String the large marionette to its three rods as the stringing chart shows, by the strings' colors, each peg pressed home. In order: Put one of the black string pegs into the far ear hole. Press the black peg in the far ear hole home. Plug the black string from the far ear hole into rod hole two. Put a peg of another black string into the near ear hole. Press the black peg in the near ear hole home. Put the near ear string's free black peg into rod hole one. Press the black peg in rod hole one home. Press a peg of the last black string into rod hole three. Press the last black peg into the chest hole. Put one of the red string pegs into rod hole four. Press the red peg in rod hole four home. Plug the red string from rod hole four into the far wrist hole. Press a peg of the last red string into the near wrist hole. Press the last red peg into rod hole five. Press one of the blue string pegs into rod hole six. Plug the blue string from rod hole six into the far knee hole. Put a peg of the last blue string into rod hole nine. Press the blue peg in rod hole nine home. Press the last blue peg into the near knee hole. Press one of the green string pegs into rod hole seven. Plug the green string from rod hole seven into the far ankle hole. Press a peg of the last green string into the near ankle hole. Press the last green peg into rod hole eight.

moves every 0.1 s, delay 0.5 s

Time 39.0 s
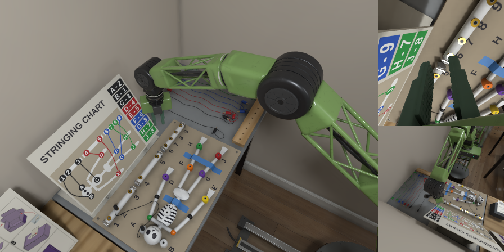C553 R469715424501600495595500530021e560612371

R498523560513482511500
R498523558512482512500
R498525551510483511500
R498525541508486510500
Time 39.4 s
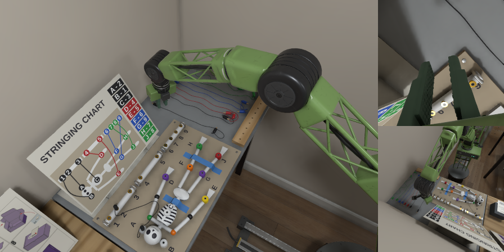C553 R469720453489598516583500556021e563617381

R498521526506490508500
R498516513504494505500
R499508505502497503500
hold
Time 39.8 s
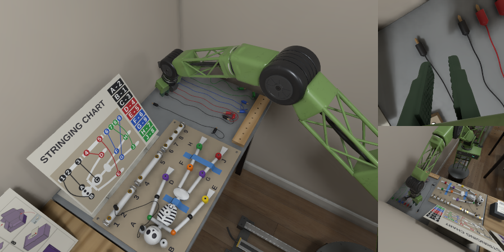C553 R468730478468591527565500576021e568626394

hold
hold
hold
hold
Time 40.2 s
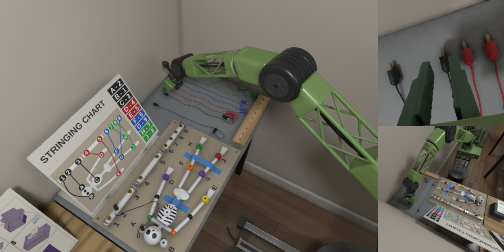C553 R467737488457586528555500584021e570631399

R499506501500499500500
R499511501501498501500
R499515501
R500512500
R500510500
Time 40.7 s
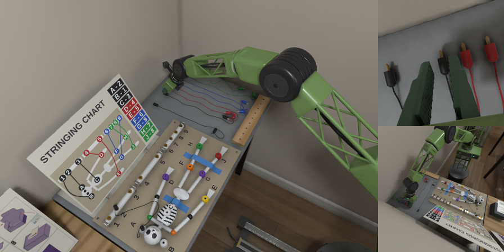C553 R467738488456585528554500584021e570631399

R500506500
hold
hold
hold
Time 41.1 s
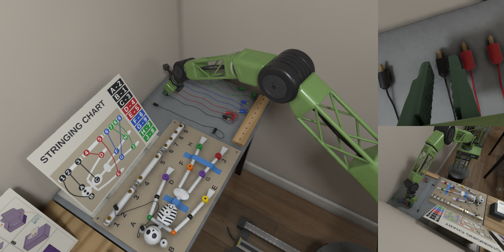C553 R467742489455584528553500585021e569634401

R500500500500499500479
hold
R500500500500500500500
hold
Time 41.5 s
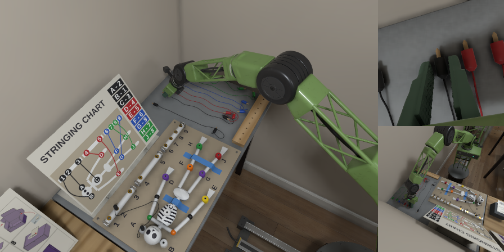C553 R467745489455584528553500585021e569635401

hold
hold
hold
hold
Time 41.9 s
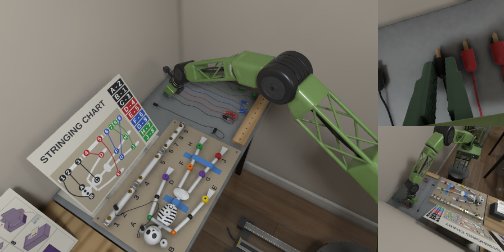C553 R467745489454584528552500585013e569635401

R500493498498501501500
R499484494496503503500
R498471484493506505500
R496463474489509506500
R496456465485510507500
R496454460483511508500
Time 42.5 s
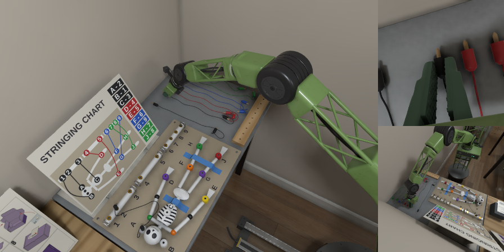C553 R467744489454584528553500585012e569634401

R496453457482511509500
R495454456482511508500
R495455456482511508500
R495455454483510508500
